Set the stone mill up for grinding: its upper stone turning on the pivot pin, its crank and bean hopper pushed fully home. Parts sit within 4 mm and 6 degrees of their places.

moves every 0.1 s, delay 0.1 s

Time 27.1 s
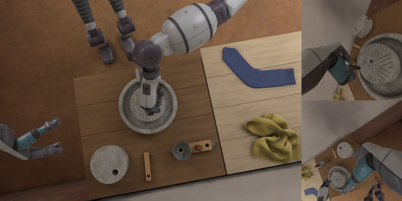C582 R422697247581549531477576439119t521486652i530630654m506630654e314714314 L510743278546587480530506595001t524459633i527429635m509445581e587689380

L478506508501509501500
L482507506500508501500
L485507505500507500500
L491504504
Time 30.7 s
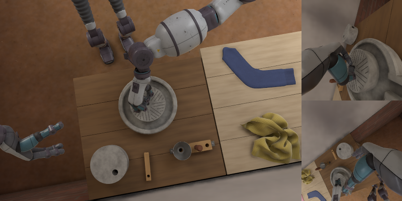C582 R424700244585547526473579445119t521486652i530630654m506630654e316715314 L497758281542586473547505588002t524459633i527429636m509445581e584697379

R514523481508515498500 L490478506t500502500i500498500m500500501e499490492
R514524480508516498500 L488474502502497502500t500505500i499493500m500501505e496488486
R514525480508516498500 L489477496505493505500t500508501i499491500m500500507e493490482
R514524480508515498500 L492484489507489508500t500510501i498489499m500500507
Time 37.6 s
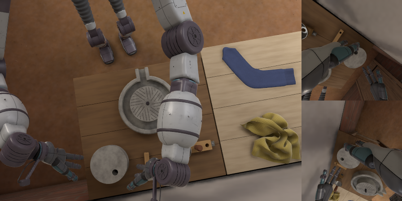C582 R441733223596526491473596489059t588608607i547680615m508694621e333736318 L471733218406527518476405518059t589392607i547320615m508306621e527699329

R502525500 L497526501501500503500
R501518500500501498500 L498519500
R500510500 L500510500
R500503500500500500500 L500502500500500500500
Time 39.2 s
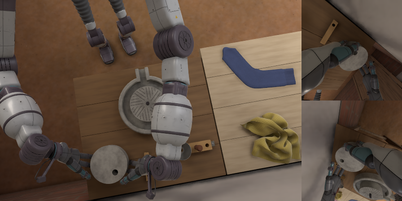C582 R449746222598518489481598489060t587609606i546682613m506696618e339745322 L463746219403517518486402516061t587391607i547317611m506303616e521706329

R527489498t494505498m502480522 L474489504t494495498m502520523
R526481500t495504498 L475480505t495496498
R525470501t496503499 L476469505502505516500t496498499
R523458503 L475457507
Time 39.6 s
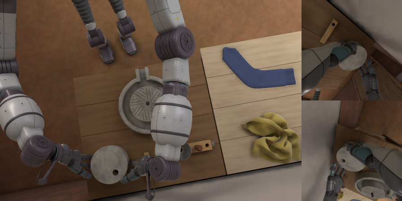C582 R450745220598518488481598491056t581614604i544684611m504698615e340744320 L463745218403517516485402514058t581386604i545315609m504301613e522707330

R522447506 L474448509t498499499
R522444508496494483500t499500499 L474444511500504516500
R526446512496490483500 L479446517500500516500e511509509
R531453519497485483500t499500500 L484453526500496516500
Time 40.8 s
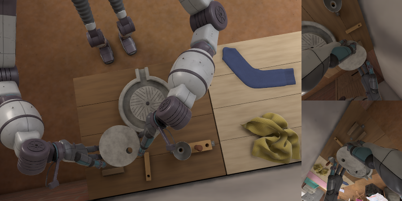C582 R463719240593516532489598484056t578615604i545684610m505698614e347734308 L475720244406519471478403508057t578385603i545315608m503300611e558721361

R538488540503477484500 L490487534493489516500
R538489540504478484500 L490488532492490515500
R538491541505477484500 L491488531491490514500
R537490541506477484500 L491488529490490514500e504526542
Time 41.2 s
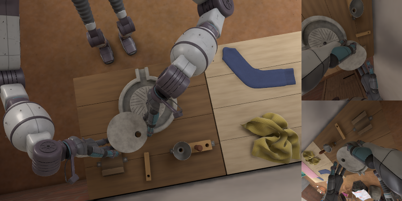C582 R471719251583516554493598481056t578615604i545684610m505699614e354733304 L481719258416519449476403503057t578385603i545315608m503300611e567727378

R537490543507477485500e527505496 L492488529489489514500
R538490545507478486500e523500494 L493488529489490513500
R538491549508480486500e519500495 L495489530488492512500e495530544
R538493552509482486500e520507500 L498490529488495512500e486539547
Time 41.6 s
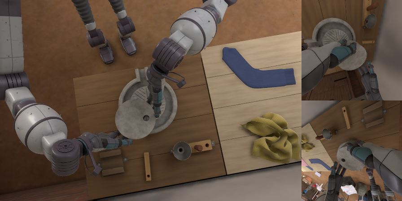C582 R479718263567517572498598479056t578615604i545684609m505699613e361729299 L487719272430519431476403498057t578385603i545314607m503300611e573730393

R536494552509486487500 L501492527487498512500e477546548
R534494551 L501492522487501511500e472546546
R529496546510493488500 L499493516e473540540
R524495540511494488500 L495493509e480529535
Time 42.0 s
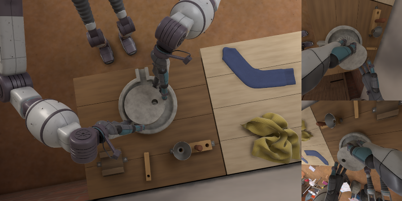C582 R488719276559517579501598478056t578615604i544684610m504699613e364728297 L495720286438518424477403496058t578385603i545314606m503300611e570741408

R518494530 L489492500
R514493523 Li499520524
hold
L483491489
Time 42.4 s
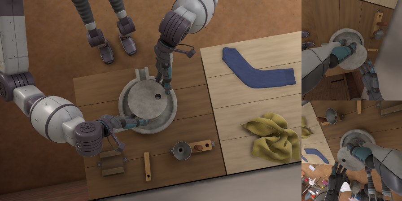C582 R490720280559517579502598478056t578615604i544684610m504699612e366729298 L497720290438518424477403496058t578385603i545313606m503300611e568744414

hold
R512492521
hold
hold
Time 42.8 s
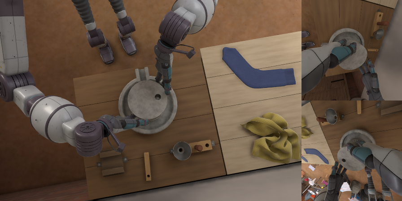C582 R490720280559517579502598478056t578615604i544684610m504699612e366729298 L497721290438518424477403496058t578385603i545313606m503300611e568744414

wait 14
R511496520512497488500 L484493489487508509500
R511500519512499488500 L485496488487510509500
R511503519512499488500 L485499488487510509500
R512502519512499488500 L485499488487509509500
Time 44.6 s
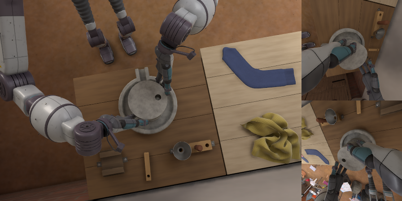C582 R490721280561516578502598478056t578615604i545684610m504699612e365730299 L497722290436519426477403496058t578385603i545313605m503300611e569743415

R512501520 L484499489
R512500521 L483498490
R513498521 L483496491
hold
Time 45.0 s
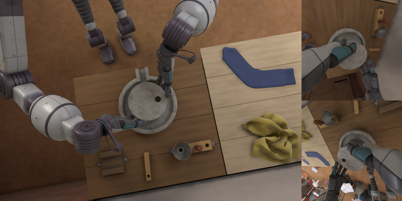C582 R490725279563515576501598479056t578615604i545684610m504699612e363732301 L497726289434519428477403496058t578385603i545313606m503300611e569744416

hold
hold
hold
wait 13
R514494522510495489500 L482491488489506509500
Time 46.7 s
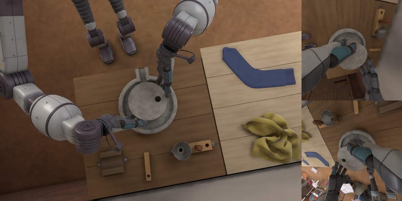C582 R490725279563516576501598479056t578615604i545684610m504699612e363732301 L497726289434519428477403496058t578385603i545313606m503300611e569744417

R516494523508495490500 L481491487490506507500
R517495524507495491500 L480491485491506507500
R517495524507495491500 L480492485491506507500
R517495525507495491500 L480492485491506506500
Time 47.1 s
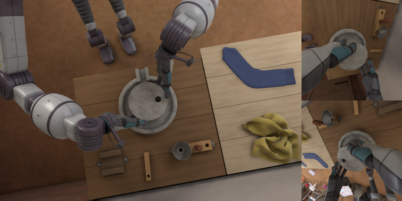C582 R491726280563521575498597475056t578615604i545684610m504699612e364732300 L496727288434524429474404492058t578385603i545313605m502300611e568743413

R517495525507495491500 L480492486491506506500
R517495525507495491500 L480492485491506506500
R517495525507495491500 L480493485491506507500
R517495525507495491500 L480493485491506507500i500521526
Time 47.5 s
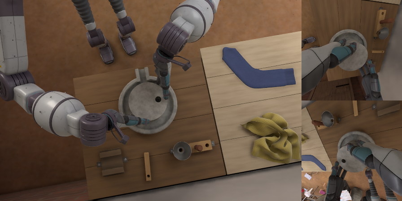C582 R493727282562527573494595470056t578615604i545685609m504699612e365731299 L495728286435530430470405487058t578385603i545312604m502300611e568742407

R517495526507494491500 L480493485491506506500
R517496526507494491500 L479493484491506506500
R517496527507494492500 L479493484492506506500
R518496527507495492500 L479494484492506506500
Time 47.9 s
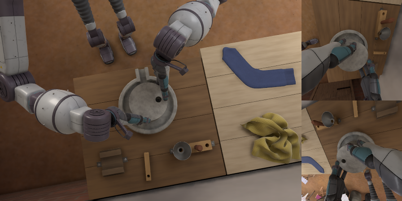C582 R494728283561533572491593465057t578615604i545685608m504700612e366730298 L494729285436536432467407482058t578385603i544312603m502300611e567741402

R518496526507495492500 L480494484491506506500
R518497526507494492500 L480496484491506506500
R518498527507494492500 L479498484491506506500
R517500526506494492500 L480500485492507506500m506522527
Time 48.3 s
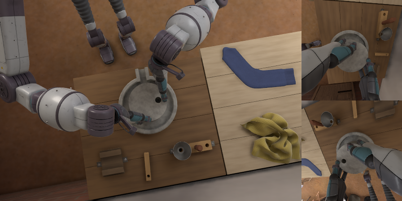C582 R495730284560538570487591462058t578615604i545686606m504700611e367729297 L493730283438541433464410478058t578385603i544312603m502300611e566740396

R515501524506494492500m504476529 L482501487492507506500
R512501520507494492500 L485501492
R508501515507494492500i500476527 L489501496491506507500
R506501512506494492500 L492502498492506506500
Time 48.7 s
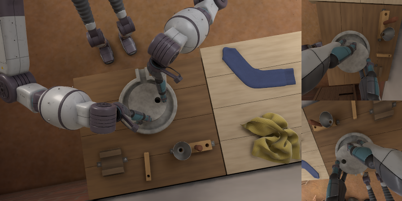C582 R496732285558542569485590458057t578615604i545685608m504699613e368728297 L493733283439546436461412474056t578385603i545314606m502302615e565739394

R504501509506495493500i499478524 L493501499492505505500
R505501509 L492501498m506518520
R507500511m503480521 Li499517519
Rm503481520 L491499494492504507500
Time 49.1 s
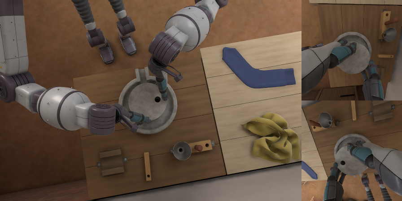C582 R494733283557544570485589457051t578615604i546680616m504694620e367728297 L494734285438547437459412474051t578385603i547318613m502308623e566739395

Ri498482518
hold
hold
hold
R502497506506496495500i499486515m503484517 L497498500491500506500i499513515e502507519
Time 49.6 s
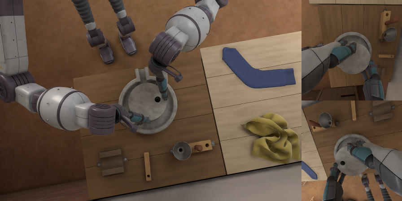C582 R494733283557544569485589457051t578615604i546679616m504694621e367728297 L494734285438547438459412474051t578385603i546319614m502308624e567739395

R495495500505496496500t503499501i499488514m503487515 L503496506491496505500t502501501i499511513m505510511
R489488496505499496500t508496502i500497503m503497504 L508491510491496504500t507505503i500504505m504501502
R486479494505502497500t509494503i500504494m503504495 L512483512t509506503i500497496m504495493
R482468492504506498500t507495502i500507491m501507492 L517471513495505503500t508506502i500494493m503493491
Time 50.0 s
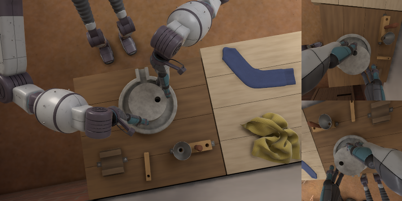C582 R491730281557543570486589458048t583612605i546674623m507688628e365727296 L497732288441543432462411477049t582388605i547325622m506311628e569739400

R481459490503510498500 L522461512497510503500
R481456490503512498500i500502498m500501498 L524454511498513502500m501496495
R482459492503511498500t501499500 L522455511499513502500
R485466493502508498500m500501498 L517462509499511501500e517477502
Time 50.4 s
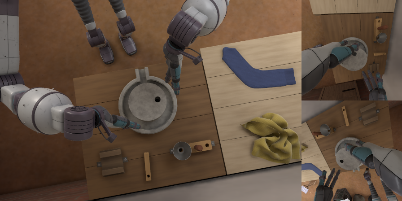C582 R484714277568539563482591464057t588609607i547681614m508692623e359723295 L505715294431539439462409485059t588392606i547319614m508307622e576732405

R489475495501505499500 L512473506499508501500
R495487497500503500500 L507485503499505501500
R499495499
hold
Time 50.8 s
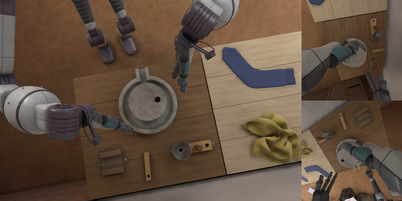C582 R480705276573538557480592466057t589608607i547681614m508690625e355719294 L509706296425537445462408490059t589392607i547319615m508306621e581725405

hold
hold
Li500501501
R500500500 Lt505511508i497506508m500503503
Lt503547530i492517519m499512513
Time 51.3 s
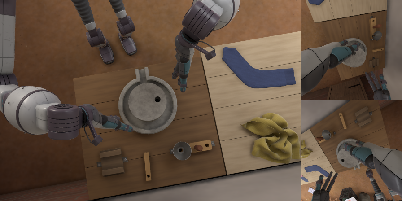C582 R480705276573537558480592466057t589608607i547681615m508690625e356719294 L509706296425537445462408490059t589393607i546320616m508306621e581725405

Lt475585545i487535530m498536526
Lt435600535i488537527m498549527
Lt439568516i492525515m499541517
Lt458538499i496517508m499523507
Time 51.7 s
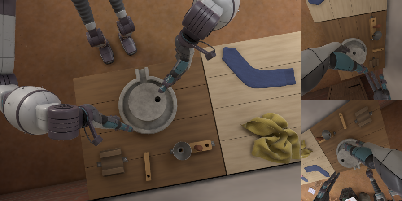C582 R480705276573537558480592466057t589608607i547681615m508690625e356719294 L509706296425537445462408490114t550489656i532358648m506351651e581725405

Lt484516496m500513502
Lt492508497
hold
hold
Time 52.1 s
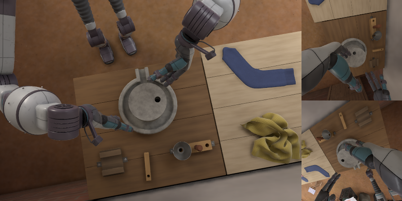C582 R480705276573537558480592466057t589608607i547681615m508690625e356719294 L509706296425537445462408490119t523513652i530370653m506369655e581725405

hold
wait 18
Rt501498501i500498502
Rt507477515i495489513m500497503
Rt495437538i490478523m499479517
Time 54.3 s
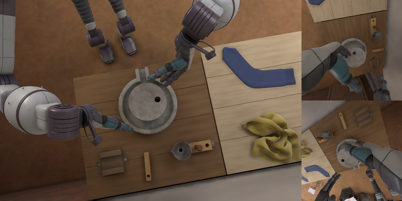C582 R480705276573537558480592466058t589606608i546679617m508690626e356719294 L509706296425537445462408490119t522514651i530370653m506370655e581725405

Rt458404544i486459532m498461524
Rt432412529i489468522m498450520
Rt442441507m499465510
Rt474472497i498487505m500482503
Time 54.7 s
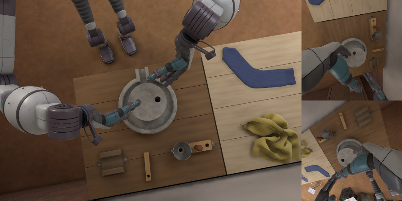C582 R480705276572537558480592466114t541505656i531638650m506641653e356719294 L509706296425537445462408490119t522514651i530370653m506370655e581725405

Rt488488496
Rm500498500
hold
hold
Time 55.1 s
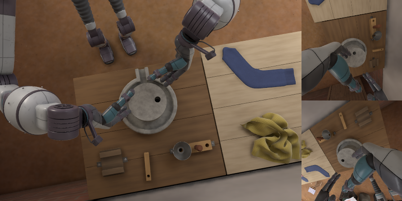C582 R480705276573537558480592466119t522487652i530624655m506631654e356719294 L509706296425537445462408490119t522514651i530370653m506370655e581725405

hold
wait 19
R501503496498496499500t500508502i500502499m500497500 L503503497499503497500
R503506492495491498500t500512502i500498499m500494500 L505505494497508494500
R504509487492488497500t500514501i500496499m500491500 L508507491495512491500
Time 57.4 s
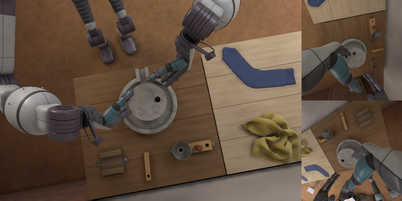C582 R480706275571538560482591463115t521491653i530623656m506629654e356719294 L510706296424539447459409492119t522514651i530370653m506370655e581725405

R505510485489486497500t500512500i500493499m500490500 L510509489494513490500
R505511485488485497500t500510500i500492499m500490500 L511510489494514489500
R505511485489484496500t500510500i500491500m500490500 L511511488494515489500
R505511484489484496500i500490500m500490500 L512512487493515488500
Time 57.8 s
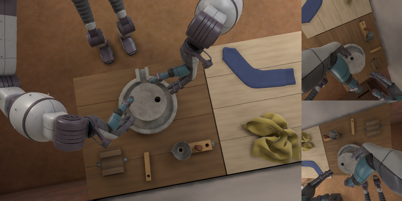C582 R482710269559545568496585448088t521507653i530613654m506616654e359718292 L513710292421546460446416509119t522514651i530370653m506370655e582723405

R506511484488484496500t500505500i500490500m500489500 L512513486493514488500
R507512483488485496500t500503500i500495500m500489500 L513513486493514489500
R506513483489485496500t500503500i500495500m500495500 L513514485494514489500
R506514482488485497500t500503500i500496500m500495500 L514515485494515489500
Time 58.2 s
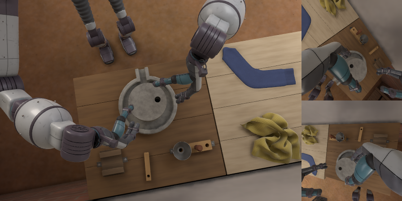C582 R484716262545553572515575436069t521513653i530603655m506602654e362717291 L519716286422556472438427529119t522514651i530370653m506370655e583720404

R506514481488485497500t500499500i500499500m500499500 L514514484493515488500
R507515480488484496500t500506500i500496500m500497500 L513514485493514488500
R507515480489484496500t500501500i500499500m500499500 L513514486493514489500
R507516480489485496500t500502500i500498500m500499500 L512514486493514489500
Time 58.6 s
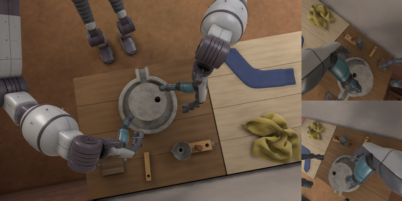C582 R486722254531563571534563430062t521517653i530599655m506600654e367715289 L524723281427567484435442549119t522514651i530370653m506370655e584719402

R507516480488485496500i500501500 L511513486493514489500
R507516480488485496500 L510512487493514489500
R506516479488484496500 L509511489493515489500
R507517479488484496500 L508509490494514489500
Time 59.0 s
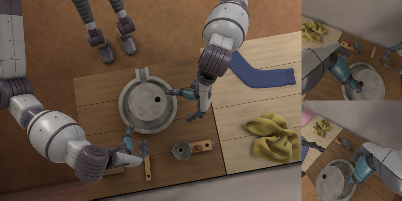C582 R488729245518573566553549431062t521517653i530599655m506599654e372714288 L530729275436577492440457567119t522514651i530370653m506370655e584718401

R507517480488485496500 L507508491494513489500
R507516480488485497500 L505507493495510492500
R506516480488484497500 L504505496496507494500
R507516481488484496500 L502502498
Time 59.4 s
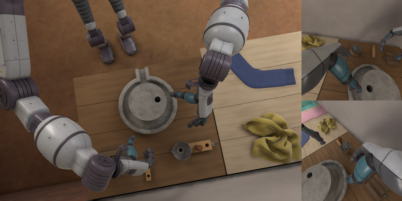C582 R491736236508582556571535439062t521517653i530600655m506599654e378713287 L533732272446584496448470580119t522514651i530370653m506370655e584717399

R506517481489485496500 L501501499499501499500
R506516482488485496500
R505515482488484496500 L500500500
R505514483488484496500
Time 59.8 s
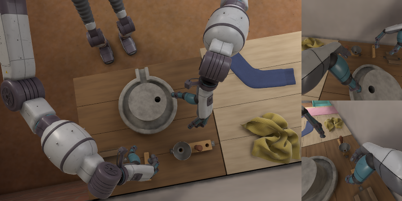C582 R493744227501590543585522452062t521517653i530600655m506599654e384713286 L533733272448585496449472582119t522514651i530370653m506370655e584717400

R506513484488484496500
R505514485488484497500
R504513485488484497500e508497498
R504512487489484496500e507497498
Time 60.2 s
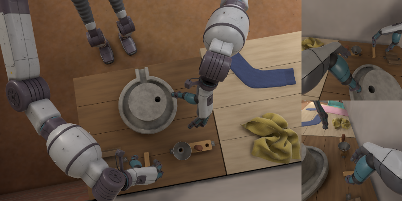C582 R495749220497596527595511471062t521517653i530600655m506599654e389712286 L533733272448585496449472582119t522514651i530370653m506370655e584717400

R503512488489484496500
R503511487488484496500
R503512488488485496500
R503517489490486497500
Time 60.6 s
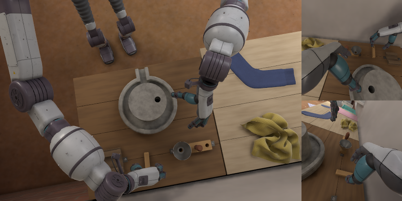C582 R496755214498599510600502493062t521517653i530600655m506599654e392711285 L533732272448585496449472582119t522514651i530370653m506370655e584717400

R503523491491487497500
R502526494494492498500
R500525497497497499500
R500515499499499500500
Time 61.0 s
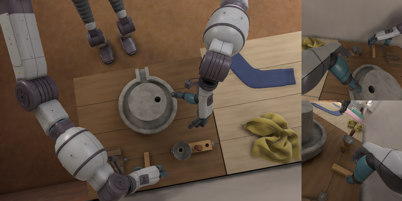C582 R497764210501600500600499508062t521517653i530600655m506599654e396713287 L533733272448585496449472581119t522514651i530370653m506370655e584717400

R500506501
R500500500
hold
hold
hold
